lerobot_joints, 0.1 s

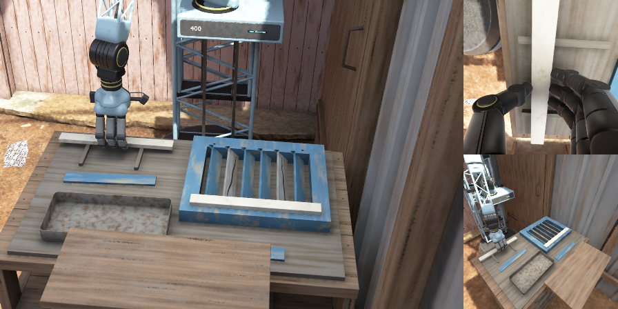R joints 30 40 4 117 -6 23 -20, 568 -260 787, 0 0 -100, 100 -2 0, 28, tips 0 -27 174, 30 24 177, 0 24 177, -30 24 177. Torso joints 474. Camera 2098 98 1866, -81 -1 -59, -4 100 4
{"j1.pos": 30.2, "j2.pos": 39.7, "j3.pos": 3.8, "j4.pos": 117.3, "j5.pos": -6.2, "j6.pos": 23.2, "j7.pos": -20.3, "grip.pos": 18, "thumb_x.pos": 0.0, "thumb_y.pos": -26.7, "thumb_z.pos": 174.5, "index_x.pos": 30.3, "index_y.pos": 24.3, "index_z.pos": 177.4, "middle_x.pos": 0.0, "middle_y.pos": 24.3, "middle_z.pos": 177.3, "ring_x.pos": -30.3, "ring_y.pos": 24.3, "ring_z.pos": 177.1, "t1.pos": 473.8}

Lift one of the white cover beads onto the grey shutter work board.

{"j1.pos": 30.3, "j2.pos": 39.4, "j3.pos": 3.9, "j4.pos": 117.5, "j5.pos": -6.1, "j6.pos": 23.3, "j7.pos": -20.4, "grip.pos": 9, "thumb_x.pos": 0.0, "thumb_y.pos": -0.7, "thumb_z.pos": 164.5, "index_x.pos": 30.3, "index_y.pos": 8.1, "index_z.pos": 172.1, "middle_x.pos": 0.0, "middle_y.pos": 8.0, "middle_z.pos": 172.0, "ring_x.pos": -30.3, "ring_y.pos": 7.2, "ring_z.pos": 171.1, "t1.pos": 473.6}
